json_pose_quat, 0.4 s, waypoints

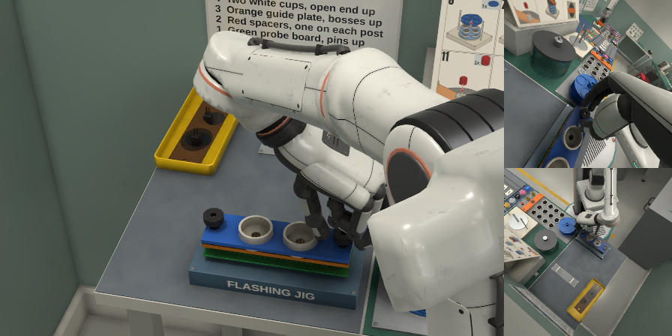R 438 -224 100, 1 0 -100, -78 -62 0, 32, tips 19 40 176, 34 93 177, 9 93 178, -14 58 86, -31 57 78. Base. Camera -105 412 892, 58 -51 -63, -68 -74 -3
{"arm": {"position": [0.438, -0.224, 0.100], "rotation": [0.000, 0.901, -0.434, 0.004], "gripper": 0.032, "thumb": [0.019, 0.040, 0.176], "index": [0.034, 0.093, 0.177], "middle": [0.009, 0.093, 0.178], "ring": [-0.014, 0.058, 0.086], "little": [-0.031, 0.057, 0.078]}, "base": [0.000, 0.000, 0.000]}

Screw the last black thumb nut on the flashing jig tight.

{"arm": {"position": [0.431, -0.215, 0.155], "rotation": [0.000, 0.926, -0.376, 0.004], "gripper": 0.041, "thumb": [0.021, 0.034, 0.176], "index": [0.034, 0.099, 0.178], "middle": [0.009, 0.100, 0.177], "ring": [-0.014, 0.058, 0.091], "little": [-0.030, 0.055, 0.084]}}
